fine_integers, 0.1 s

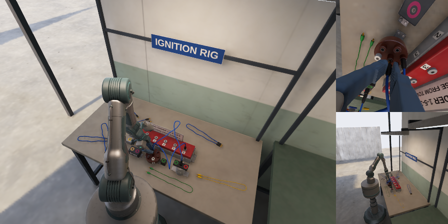R 405 -87 111, 0 -43 -90, 99 -11 5, 12. Base. Camera -274 -226 1179, 70 4 -71, 7 -100 2
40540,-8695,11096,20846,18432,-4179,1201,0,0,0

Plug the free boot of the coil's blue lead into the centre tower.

40542,-8700,10834,20863,18435,-4181,28,0,-2,0
